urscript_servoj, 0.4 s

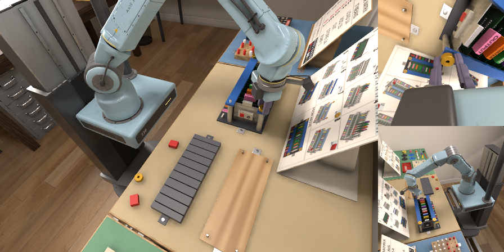R joints -35 40 -40 97 13 63 110, 583 76 111, 1 0 -100, -60 80 -1, 24. Torso joints 460. Base. Camera 632 -383 567, -37 53 -76, 88 46 -11
servoj([-0.6029, 0.6901, -0.6920, 1.6956, 0.2213, 1.1035, 1.9134])
rq_move(170)
set_torso([0.460])
set_base([0.000, 0.000, 0.0000])

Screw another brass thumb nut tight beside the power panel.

servoj([-0.7516, 0.7608, -0.9379, 1.7362, 0.3807, 1.1811, 2.5286])
rq_move(254)
set_base([0.000, 0.000, -0.0004])
